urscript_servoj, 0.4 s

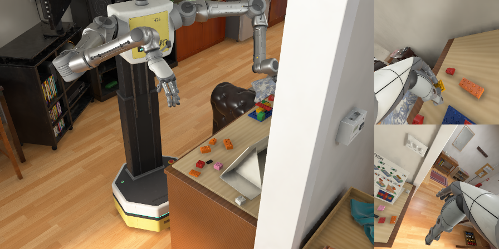R joints 71 59 -40 99 -117 91 -133, 660 -199 456, 0 0 -100, 100 0 0, 104, tips 9 -10 133, 25 112 135, 7 113 135, -11 113 131. L joints 54 85 -105 103 32 -55 134, 521 623 103, 0 0 -100, -41 -91 0, 5, tips 17 -36 122, 18 -66 124, 7 -48 72, -11 -45 64. Torso joints 901. Base. Camera 1774 -792 1187, -70 43 -57, 53 85 -2
servoj([1.2431, 1.0257, -0.7015, 1.7248, -2.0466, 1.5804, -2.3167]) # right
rq_move(0) # right
set_thumb([0.009, -0.010, 0.133]) # right
set_index([0.025, 0.112, 0.135]) # right
set_middle([0.007, 0.113, 0.135]) # right
set_ring([-0.011, 0.113, 0.131]) # right
servoj([0.9469, 1.4910, -1.8266, 1.7959, 0.5588, -0.9550, 2.3363]) # left
rq_move(242) # left
set_thumb([0.017, -0.036, 0.122]) # left
set_index([0.018, -0.066, 0.124]) # left
set_middle([0.007, -0.048, 0.072]) # left
set_ring([-0.011, -0.045, 0.064]) # left
set_torso([0.901])
set_base([0.000, 0.000, 0.0000])

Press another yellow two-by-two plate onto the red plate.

servoj([0.9090, 1.5501, -1.8250, 1.9044, 0.3627, -0.8878, 2.2928]) # left
rq_move(255) # left
set_thumb([0.017, -0.039, 0.121]) # left
set_index([0.019, -0.063, 0.123]) # left
set_ring([-0.011, -0.045, 0.063]) # left
set_base([0.000, 0.000, 0.0005])
